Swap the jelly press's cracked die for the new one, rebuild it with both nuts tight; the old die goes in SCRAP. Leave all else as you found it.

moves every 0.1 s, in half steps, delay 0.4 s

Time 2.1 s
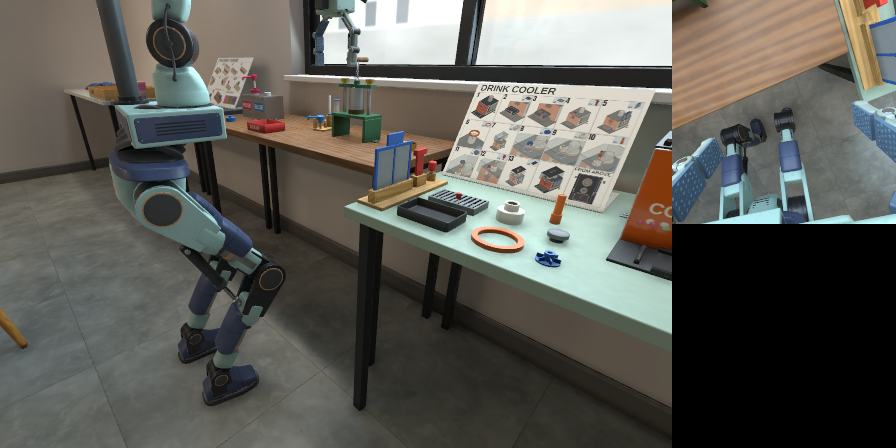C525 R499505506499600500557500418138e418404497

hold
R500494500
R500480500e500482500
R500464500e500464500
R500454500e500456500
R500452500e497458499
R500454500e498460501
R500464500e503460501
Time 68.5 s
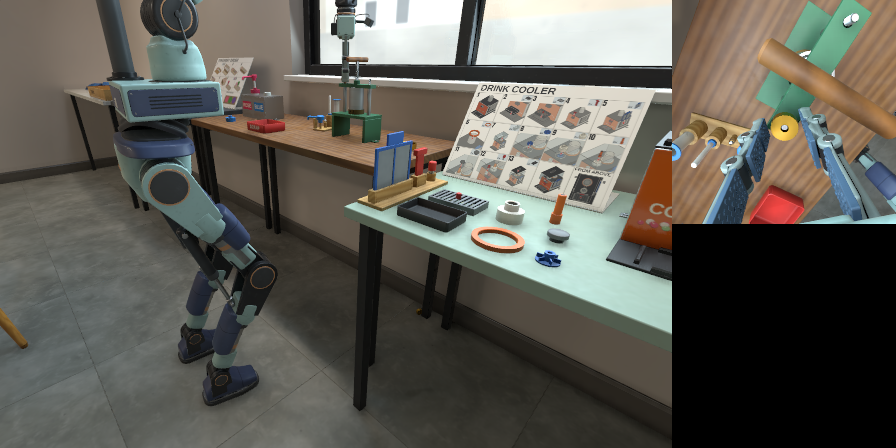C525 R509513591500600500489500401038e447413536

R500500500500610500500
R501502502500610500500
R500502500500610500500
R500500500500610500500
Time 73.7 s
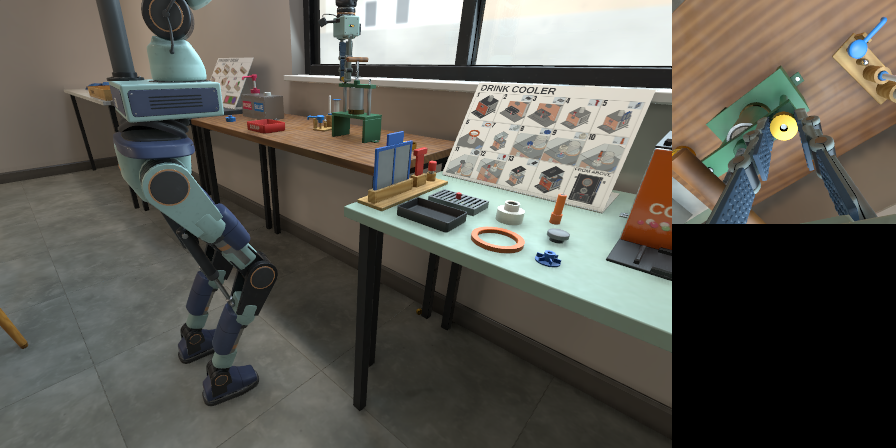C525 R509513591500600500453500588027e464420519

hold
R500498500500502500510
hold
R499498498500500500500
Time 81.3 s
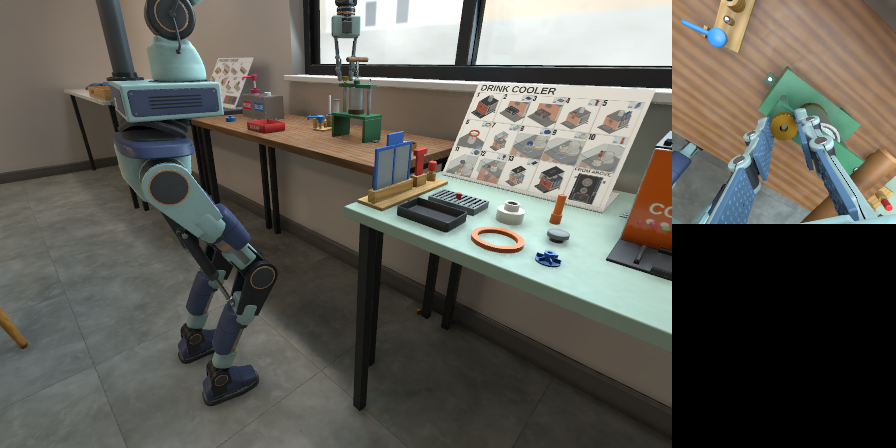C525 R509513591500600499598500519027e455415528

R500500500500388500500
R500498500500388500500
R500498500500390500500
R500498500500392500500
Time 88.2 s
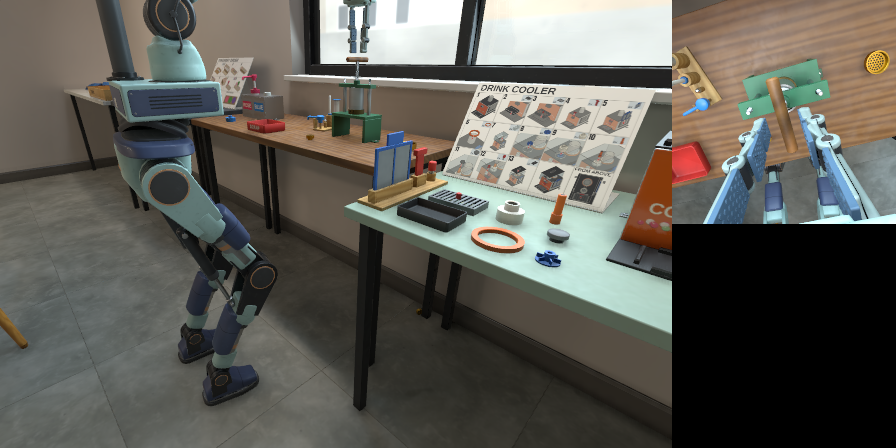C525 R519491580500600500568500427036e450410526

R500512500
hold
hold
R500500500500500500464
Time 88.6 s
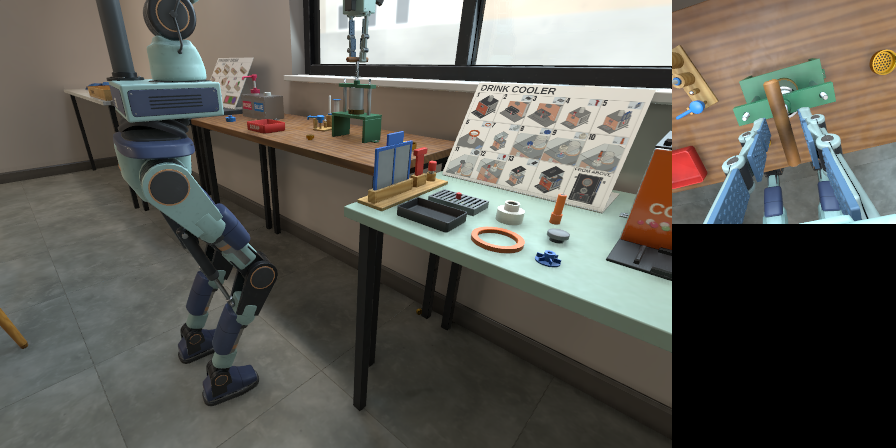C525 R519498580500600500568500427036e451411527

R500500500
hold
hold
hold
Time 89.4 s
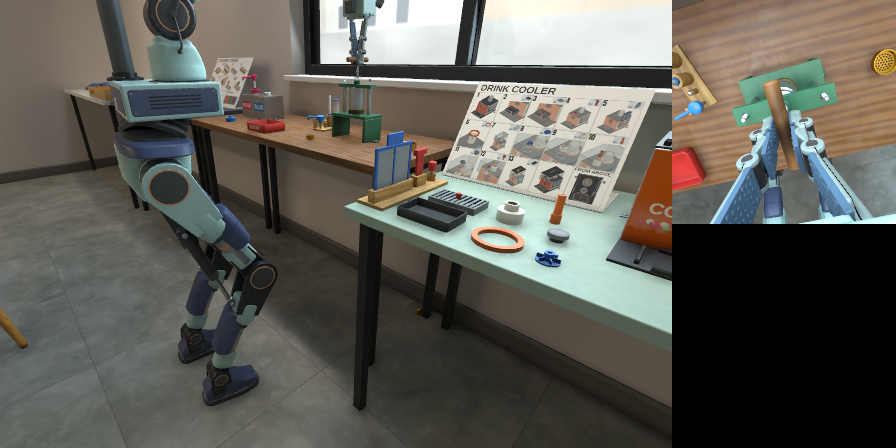C525 R519499580500600500568500427015e451411527

R500456500
R497456499
R488458490
R474462476500504500500
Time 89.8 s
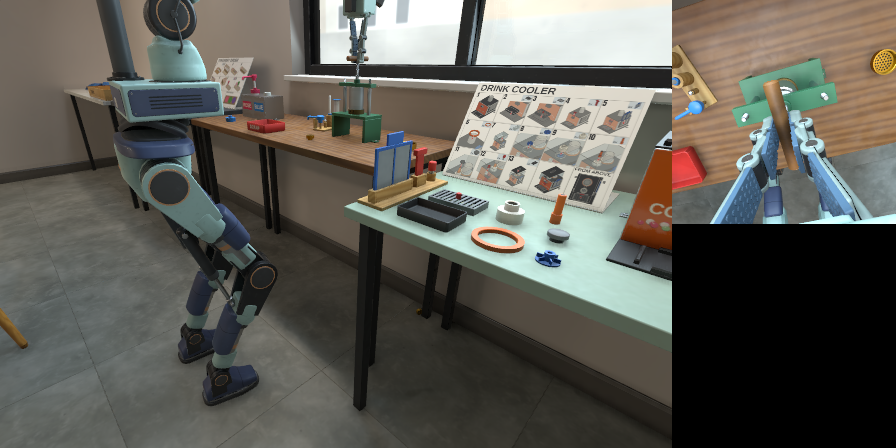C525 R519497580500600500568500427015e451411527

R456474456500508500500
R443492442500510500500
R442522436500510500500
R453550436498510501500
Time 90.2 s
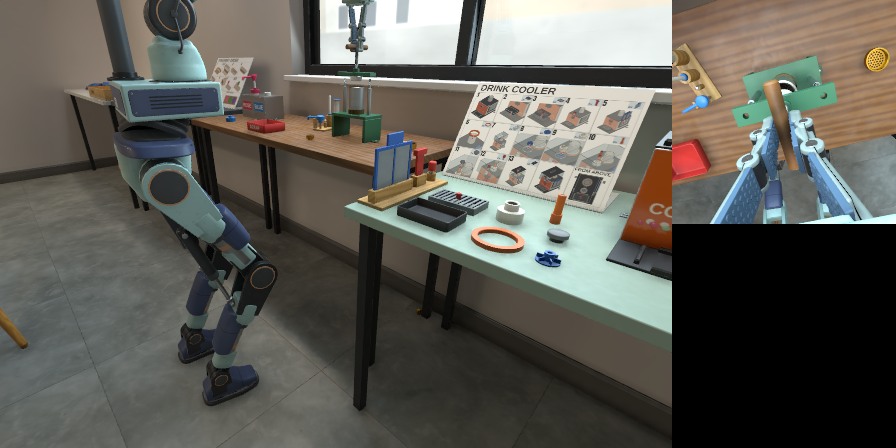C525 R518488578500600500568500427015e449409526

R470572443499510503500
R479584450499512503500
R487590454498512501500
R490590457498510501500
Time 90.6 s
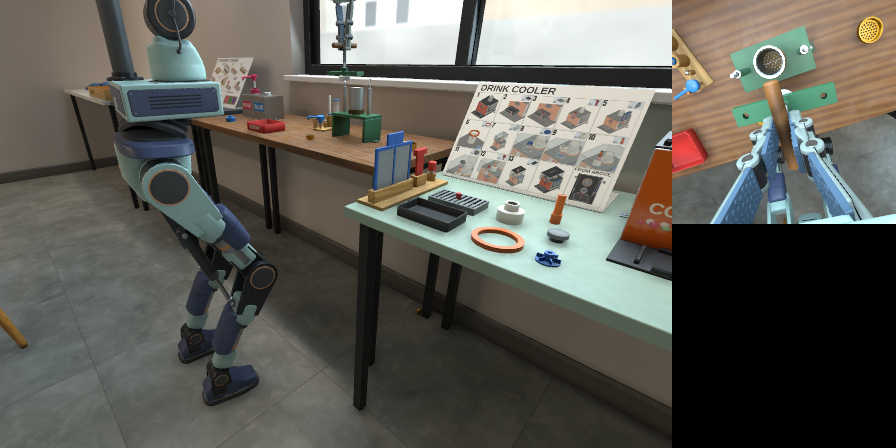C525 R506490566501600501563500422015e437399517

R492592460499510503500
R494592462500510500500e533518498
R495590463500510500500
R493580469500510500500
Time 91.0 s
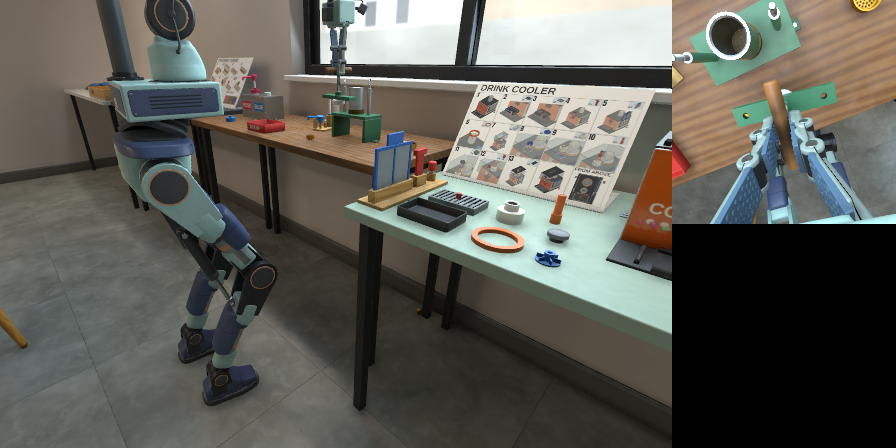C525 R502509555501600500556500417015e435397514

R495562481
R498542490500502500500
R500528496
R499520498
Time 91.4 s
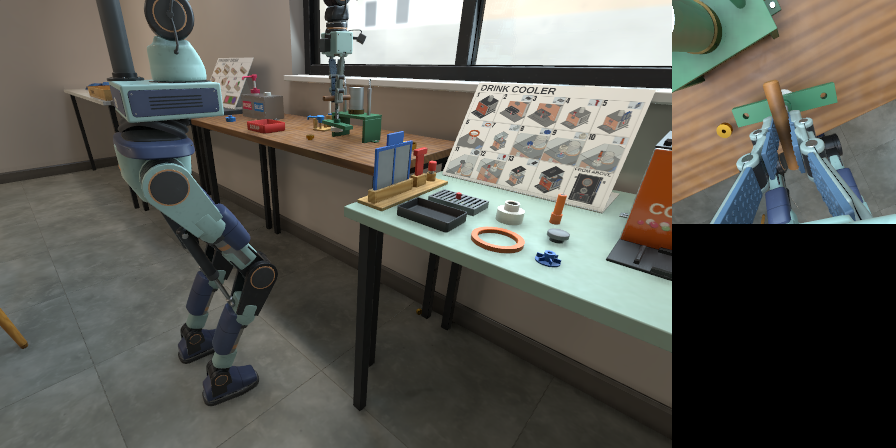C525 R500530547500600500549500413015e442401514

R498508501
hold
hold
R500500500
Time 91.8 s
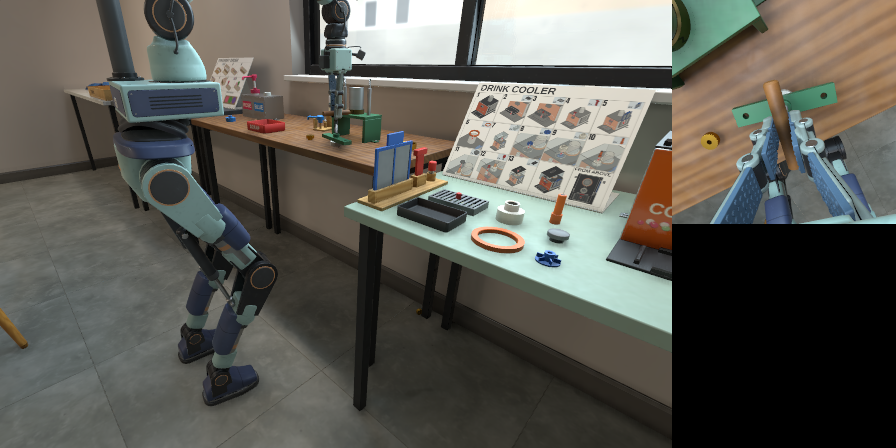C525 R500539545500600500548500412015e447404516

R500502500500500500521
R500500500
hold
hold
hold
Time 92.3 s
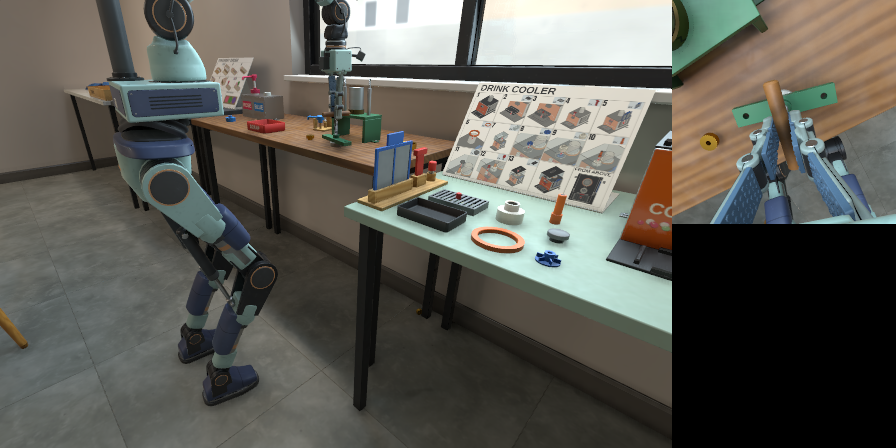C525 R500539545500600500548500412015e448405516

hold
R500496500
R500478500
R501456502500504500500
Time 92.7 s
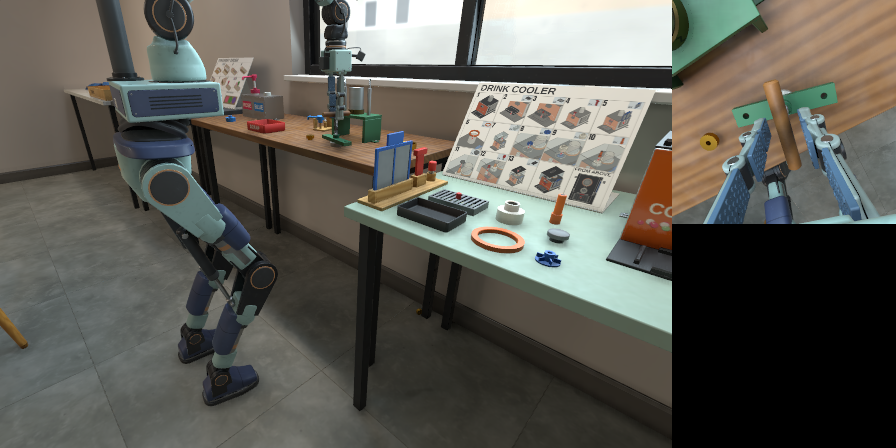C525 R500539545500600500548500412036e448405516

R503436509500518500500
R510426522501538502536
R522426541501562502500
R532434558498580501500
R540444575498590501500
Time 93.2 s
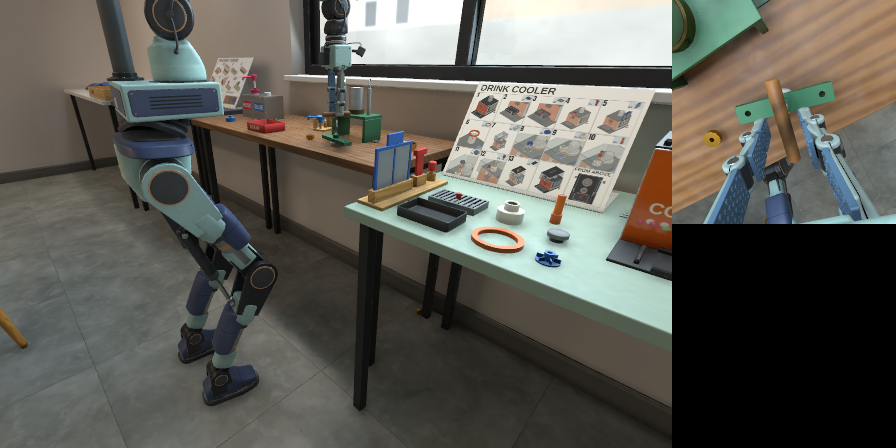C525 R500535545500600500547500412036e445403515

R544454584501592502500
R546462585503592501500
R546466583500584500500
R540470575500564500500
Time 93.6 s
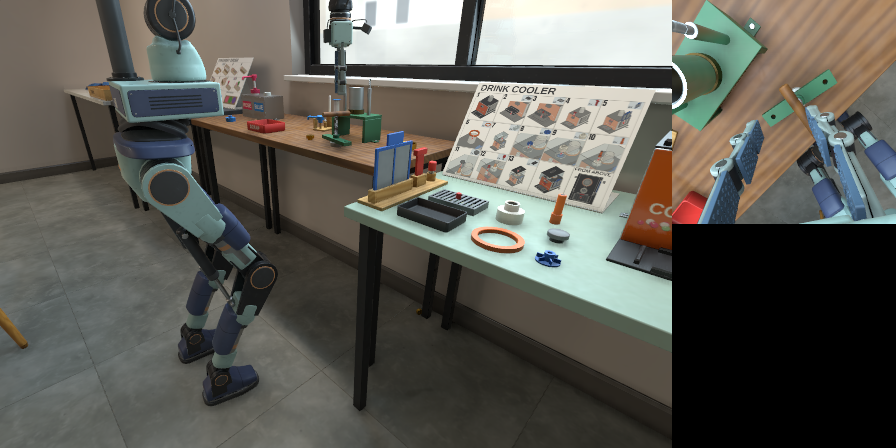C525 R505519553500600500506500400060e440401518

R534476562502544499500
R519488534501522497500
R507496512
hold
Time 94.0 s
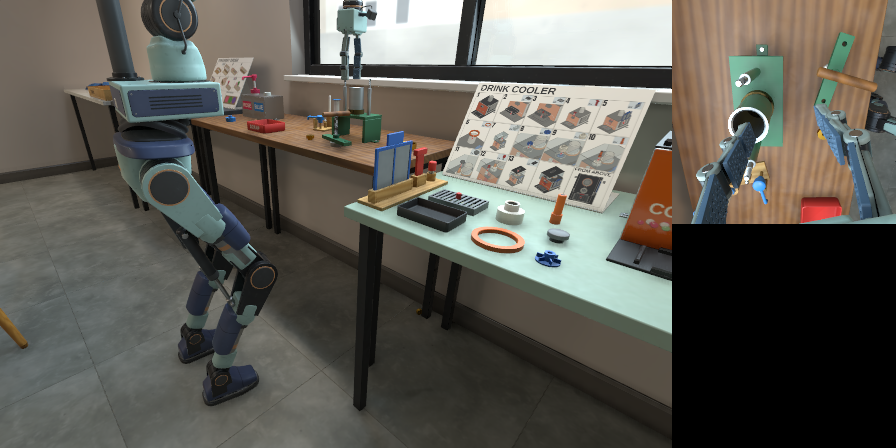C525 R515510571499600500442499418072e444408530

hold
hold
hold
R500532500
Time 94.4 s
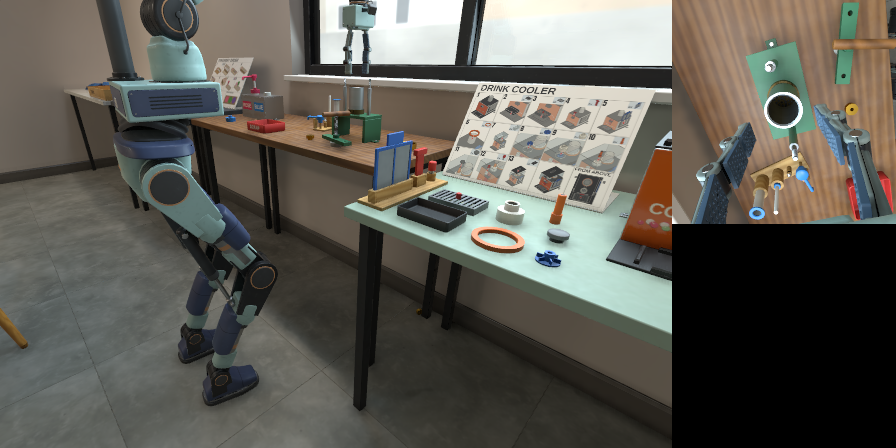C525 R519507580500600499427499432072e447413536

R500562500
R500570500
R500558500
R500542500
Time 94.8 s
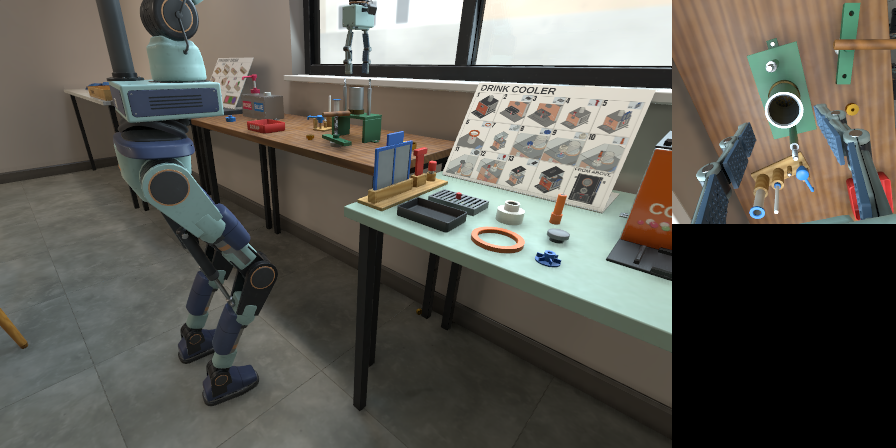C525 R519507580501600500427500431072e447413536

R500530500
R500516500
hold
hold
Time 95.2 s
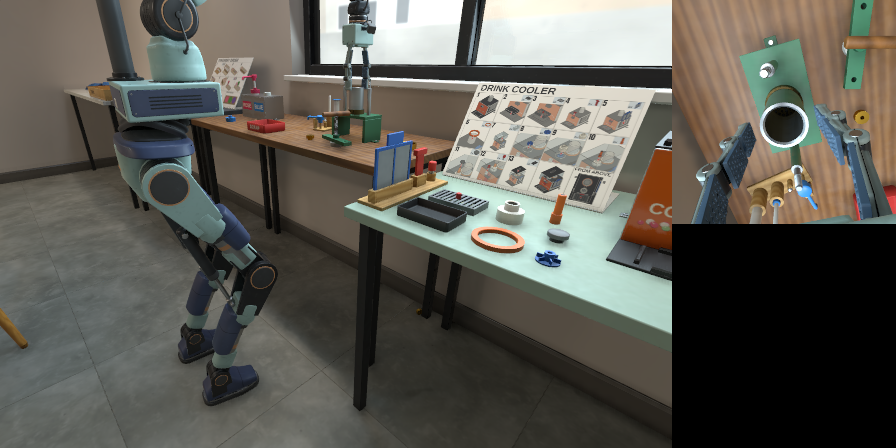C525 R519521580500600500427500431072e449416538

R500498500500500500460
R500498500500500500460
R500498500500500500460
R500500500500500500460
R500500500500500500460
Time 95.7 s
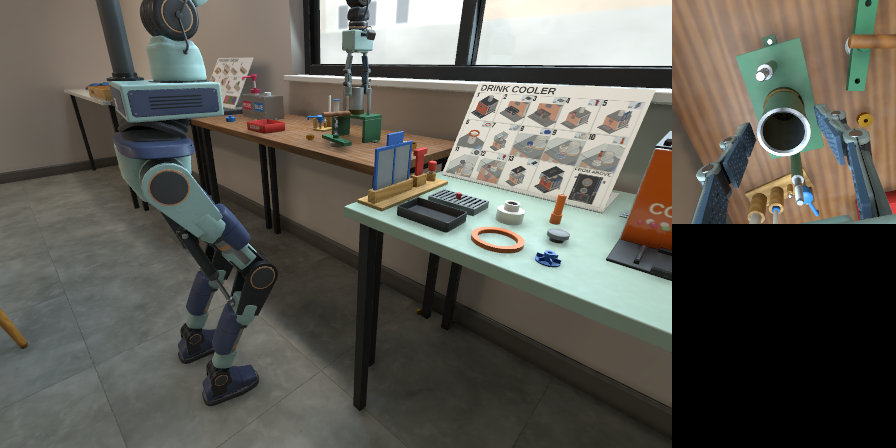C525 R519524580500600500427500431072e450418539

R500500500500500500490
R500498500500500500490
R500486500500500500490
R499470498
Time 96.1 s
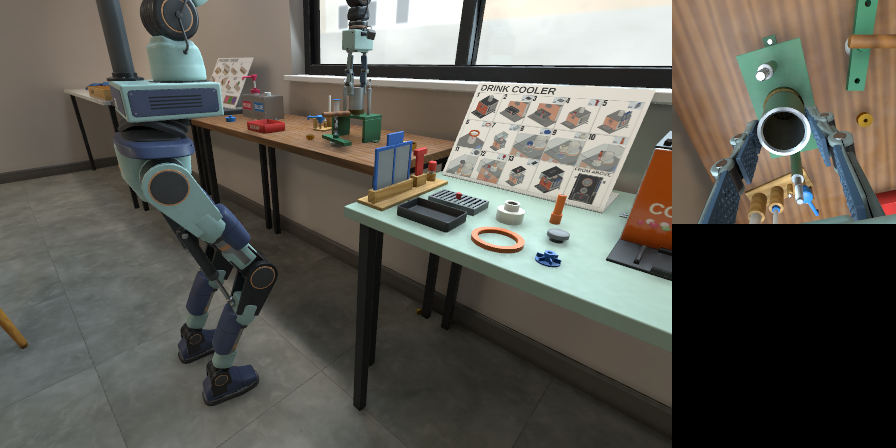C525 R519524580500600500427500431052e450418539

R493450494
R484440485
R465450468
R452468452
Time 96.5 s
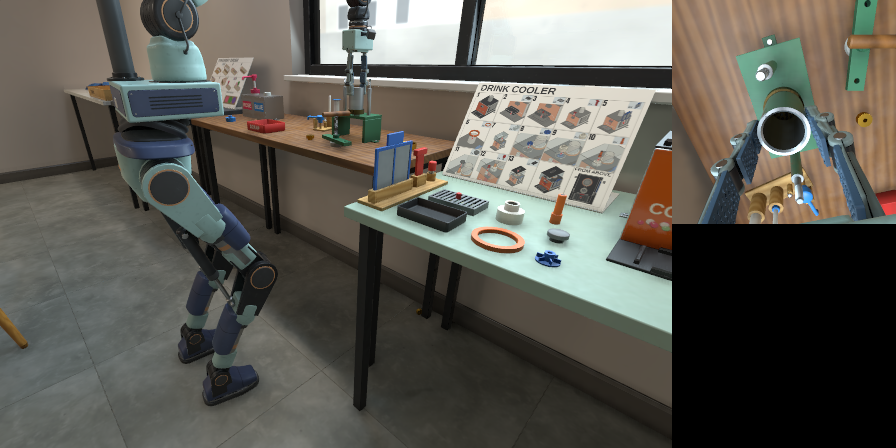C525 R519523580500600499427500431052e450417538

R461486440
R485500437
R524512433
R558516432
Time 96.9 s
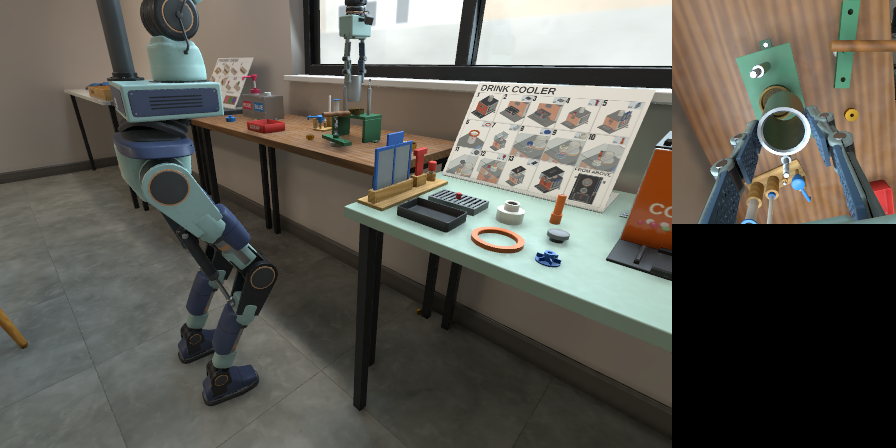C525 R515513576500600500427500431052e445410534

R579518437
R587520442
R591518445
R589518448
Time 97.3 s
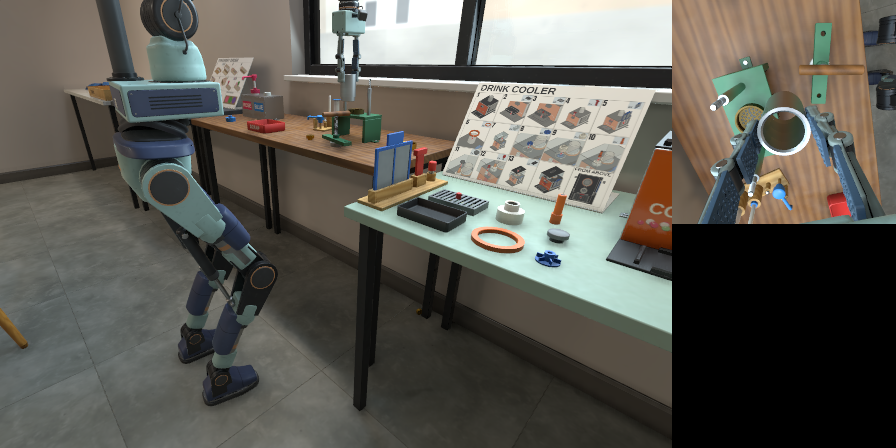C525 R512513563500600500427500431052e441405527

R591520447
R589522448
R589530448
R583538452
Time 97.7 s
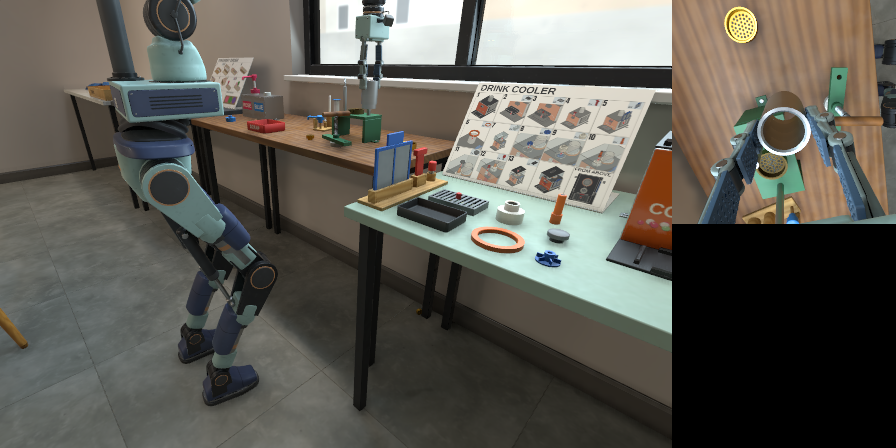C525 R530517550499600500427499431052e454413525

R562548465
R537548480
R514528493
R504508499
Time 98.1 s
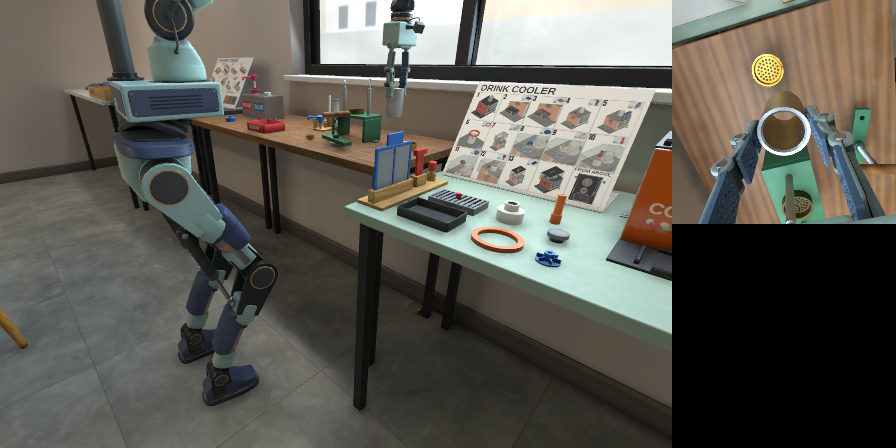C525 R550523539499600500427499431052e468426522

hold
hold
R499518503
R499538503
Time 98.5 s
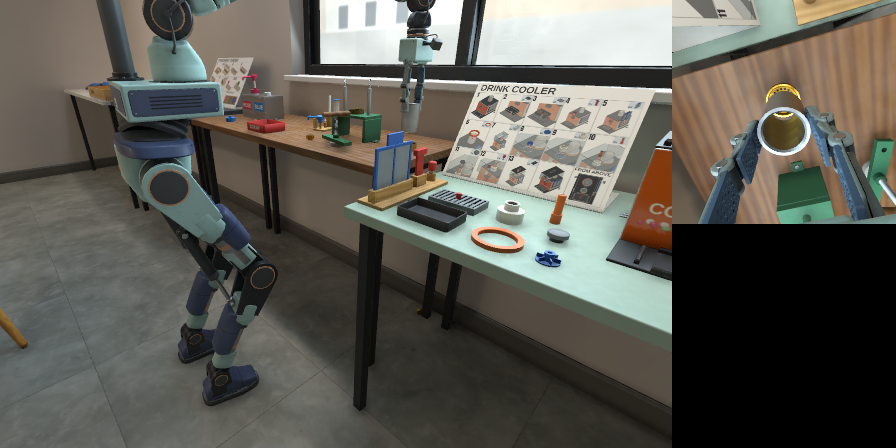C525 R559533533499600500427499431052e476438519

R499542503
R500526500
R498518501
R500516500
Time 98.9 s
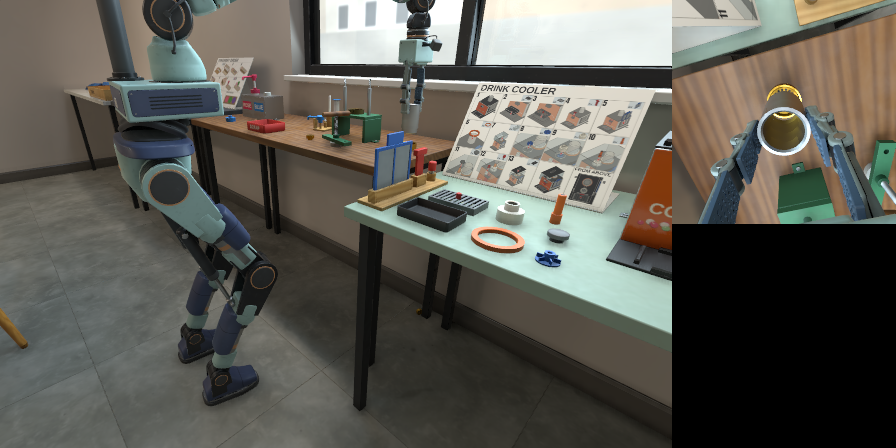C525 R559534533500600500427500431052e476438519

R500514500
R500512500
R500506500
hold
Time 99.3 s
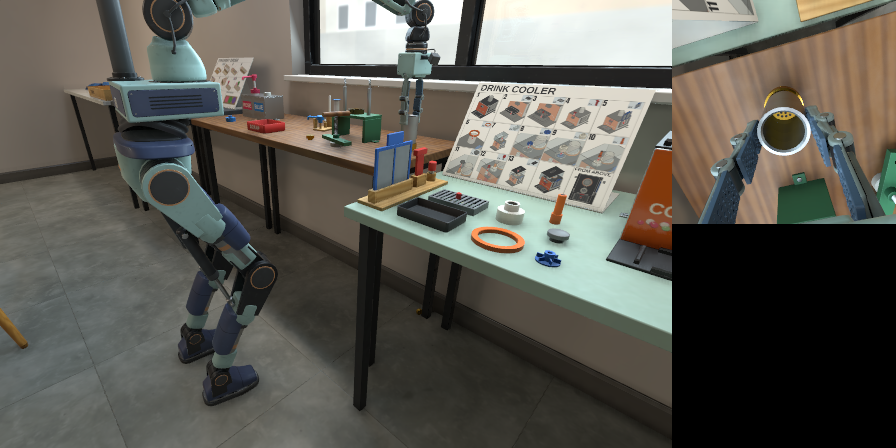C525 R559542533500600500427500431052e478441520

hold
R498500501
R498500501500500500520
hold
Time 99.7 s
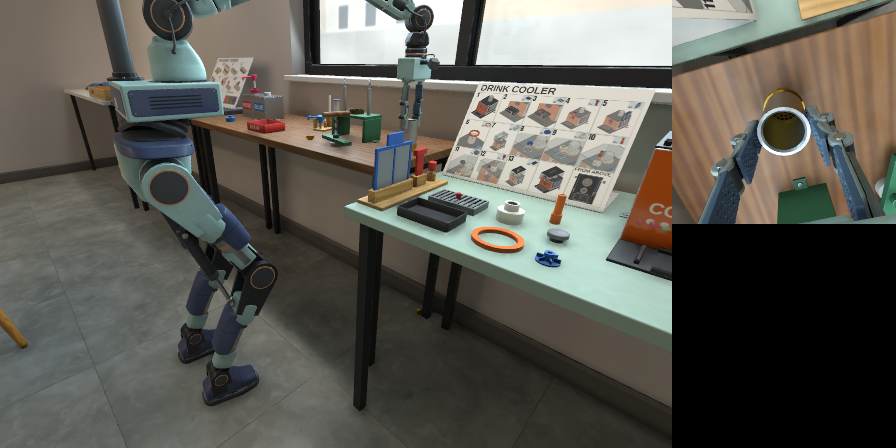C525 R559545534500600500427500431052e478443520

R500500500
hold
R500496500
R500476500
R498456501
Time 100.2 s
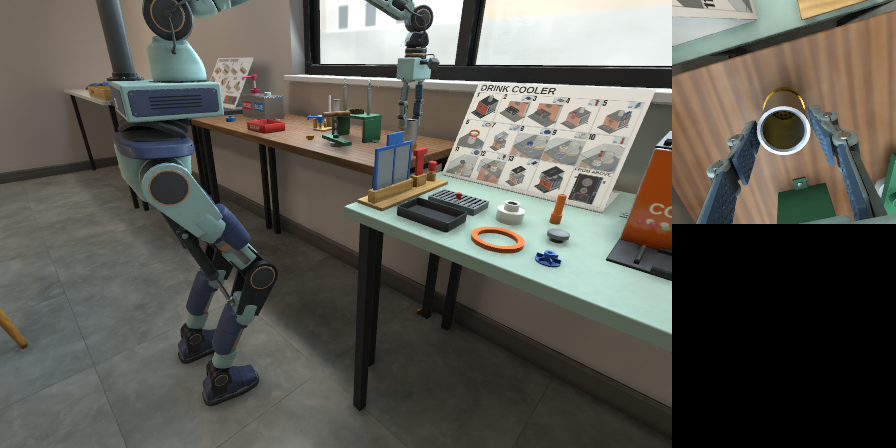C525 R559545534500600500427500431064e478442520

R489452510
R476458526
R457468552
R440476573500500500504
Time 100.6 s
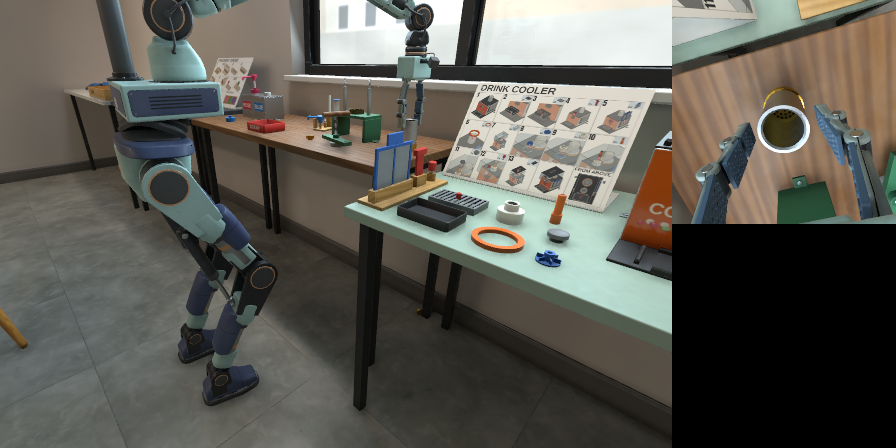C525 R559543534500600500427500431072e478442520

R428484582
R426488583
R425490585
R426492587
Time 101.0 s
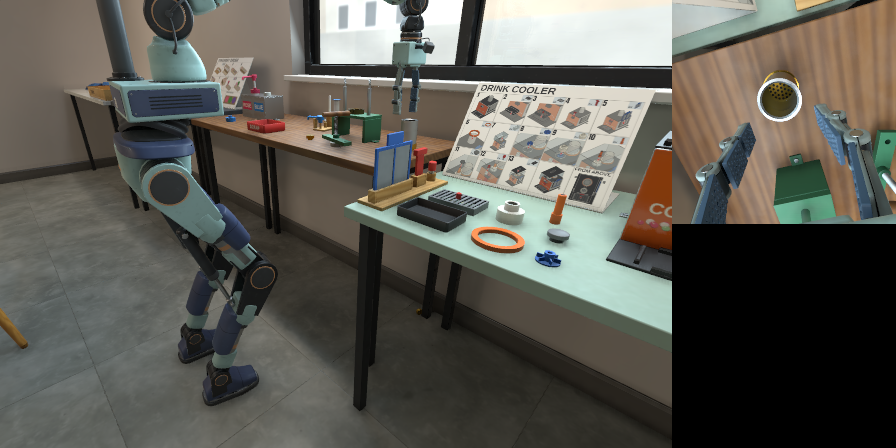C525 R554534540500600500427500431072e473434523

R427492586
R428492582501500502500
R435492573
R447494560
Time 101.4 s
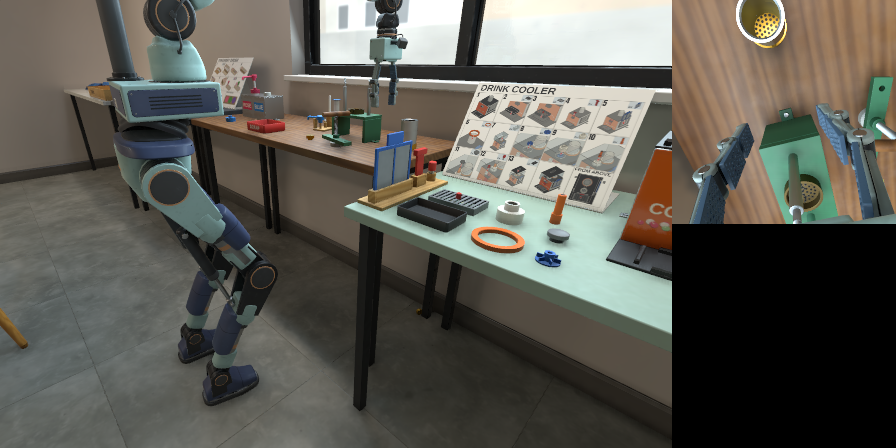C525 R538531558501600500427500431076e462424531

R471496536
hold
R500500500
hold
